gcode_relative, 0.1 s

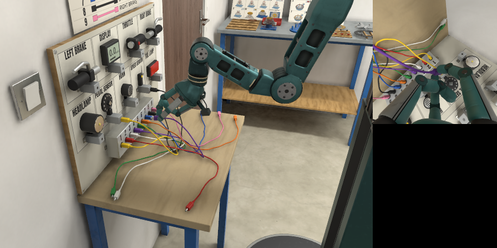R 533 115 1012, 65 34 -68, 58 34 74, 21, tips 0 29 104, 12 7 149, -12 7 149. Base. Camera 196 970 1511, 25 -83 -50, -96 -29 0

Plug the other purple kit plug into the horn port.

G91 G1 X9.0 Y-18.9 Z-2.1 A0.3 B1.1 C-3.5 S6.5
